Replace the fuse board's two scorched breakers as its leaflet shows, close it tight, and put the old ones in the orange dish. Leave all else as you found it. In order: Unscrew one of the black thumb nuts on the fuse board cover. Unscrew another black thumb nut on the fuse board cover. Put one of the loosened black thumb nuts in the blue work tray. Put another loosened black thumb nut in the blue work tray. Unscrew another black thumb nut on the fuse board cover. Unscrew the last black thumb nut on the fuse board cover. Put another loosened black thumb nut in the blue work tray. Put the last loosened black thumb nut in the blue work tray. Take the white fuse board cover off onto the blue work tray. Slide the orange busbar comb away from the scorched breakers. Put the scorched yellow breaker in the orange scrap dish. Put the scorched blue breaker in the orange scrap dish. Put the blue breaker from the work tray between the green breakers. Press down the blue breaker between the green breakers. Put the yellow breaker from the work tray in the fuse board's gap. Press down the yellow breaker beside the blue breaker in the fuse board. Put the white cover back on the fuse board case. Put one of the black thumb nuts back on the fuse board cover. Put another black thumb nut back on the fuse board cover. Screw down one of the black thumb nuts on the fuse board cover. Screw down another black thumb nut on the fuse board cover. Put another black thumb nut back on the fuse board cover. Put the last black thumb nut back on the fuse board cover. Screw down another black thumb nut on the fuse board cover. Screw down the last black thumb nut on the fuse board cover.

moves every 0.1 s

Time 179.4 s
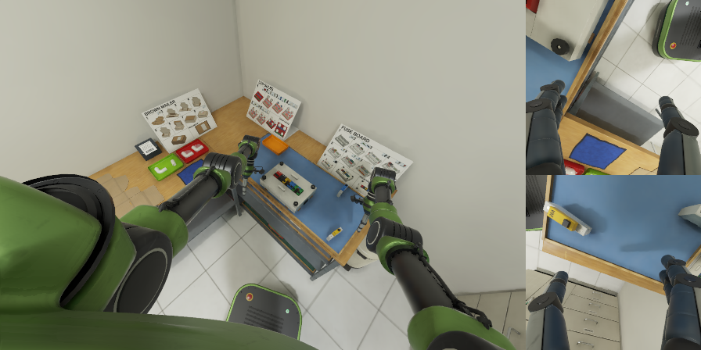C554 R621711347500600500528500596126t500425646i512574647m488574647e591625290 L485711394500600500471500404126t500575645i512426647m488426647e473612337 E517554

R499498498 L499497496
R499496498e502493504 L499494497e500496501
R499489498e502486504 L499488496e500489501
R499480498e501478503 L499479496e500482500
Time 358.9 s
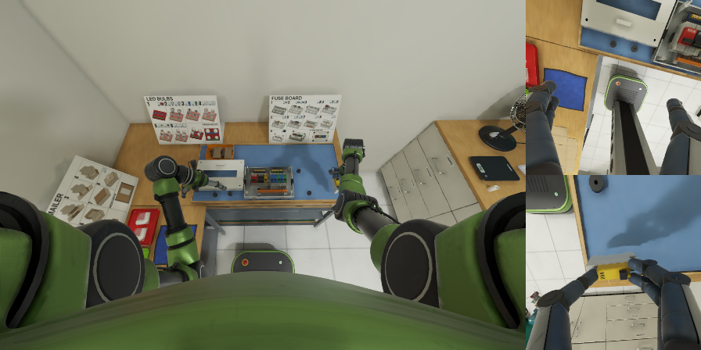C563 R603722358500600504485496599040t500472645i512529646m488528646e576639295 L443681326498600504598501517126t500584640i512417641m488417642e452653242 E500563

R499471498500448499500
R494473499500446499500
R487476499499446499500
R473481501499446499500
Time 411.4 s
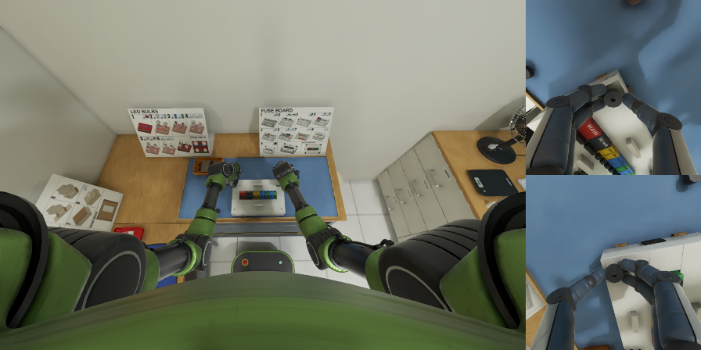C563 R528731362501600499495499400018t500482645i512517646m488518646e554651267 L467732361500600500552500586020t500519645i512482646m488483647e452651263 E500563

Rt500521490i500485494m500485494 L500499500501496500500t500473487i500519492m500520491
Rt500521490i500486495m500484494 Li500518493
Rt500521490i500485494m500483493
hold
Rt500520491
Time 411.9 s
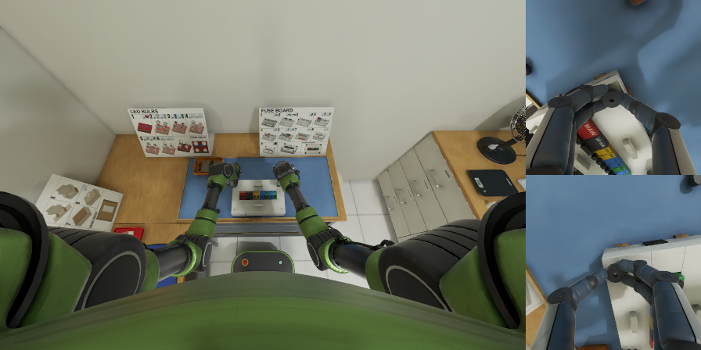C563 R528731362500600500497500400015t500484644i512515645m488517645e555651266 L467732361500600500550500587014t500516644i512484645m488485645e452651262 E500563

Lt500478490m500517493
R500498498500510500500 L499498498500510500500
R500498498500528500500 L499498498500528500500
R500498497500546500500 L499498498500546500500t500479490m500516493
R500498498501560500500 L499498498500561500500i500515494m500515494
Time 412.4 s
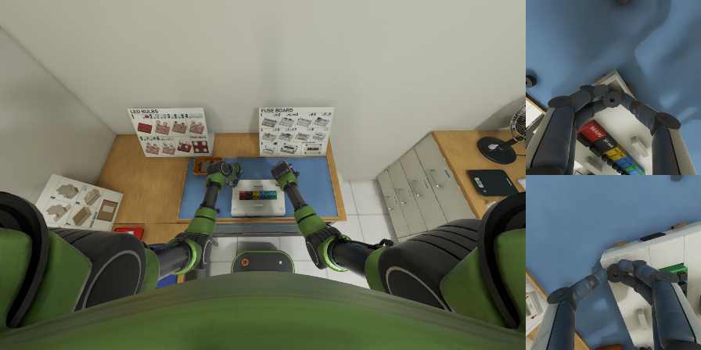C563 R528731362500600499475499403015t500484644i512515645m488516645e553650268 L467732360499600499567501574014t500516644i512485645m488486645e451651264 E500563

R500498498501569499500 L499498498500570499500t500480490m500514494
R500497498501574499500t500520491i500487495m500485494 L499498498500575498500t500480491i500514495
R499497498501576498500 L499497498500577498500
R499497498500577498500 L499497498500577498500
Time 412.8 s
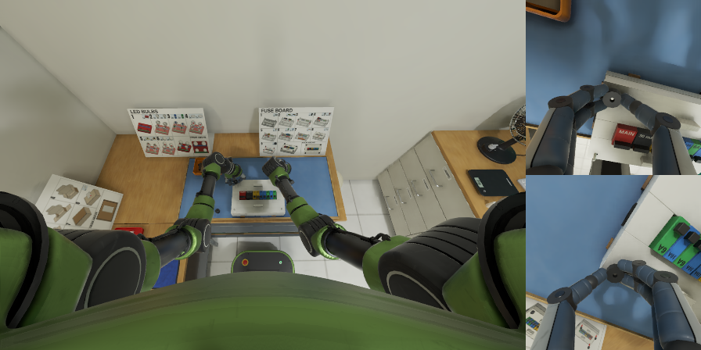C563 R528731362498600500416499446014t500484644i512514645m488516645e547647277 L467732360498600500600502509014t500516644i512485645m488486645e450648276 E500563

R499497499500577498500t500519492i500488496m500485495 L498497499500577498500
R499497499500577499500 L498497499499577499500
R499497499500577499500 L498497499498577499500
R499497499499577499500t500518492i500489495m500486494 L499497499498577499500
